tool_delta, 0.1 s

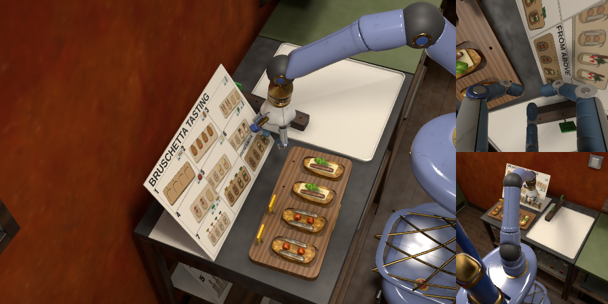R 45 1207 997, -6 100 1, -28 -3 96, 30, tips 0 -23 133, 20 12 133, -19 11 132. Base. Camera 1309, -6 78 62, 100 7 0

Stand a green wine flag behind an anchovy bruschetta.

R476556499500499540501t500500500i500500500m500500500 B500500500
